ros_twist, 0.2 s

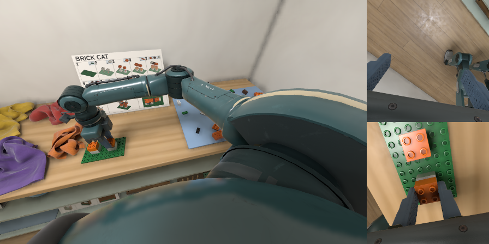R 503 -36 50, 1 0 -100, 86 -52 1, 31. L 336 469 225, 0 0 -100, 0 -100 0, 110. Base. Head -44 46. Camera 87 -56 463, 50 -48 -72, -69 -72 0

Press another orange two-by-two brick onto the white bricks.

right_twist: {linear: {x: 0.003, y: 0.003, z: -0.019}, angular: {x: 0.00, y: 0.00, z: 0.00}}
right_gripper: {position: 0.001}
left_twist: {linear: {x: 0.000, y: 0.000, z: 0.000}, angular: {x: 0.00, y: 0.00, z: 0.00}}
left_gripper: {position: 0.110}
cmd_vel: {linear: {x: 0.000, y: 0.000}, angular: {z: 0.00}}
head: {pan: 0.00, tilt: 0.00}
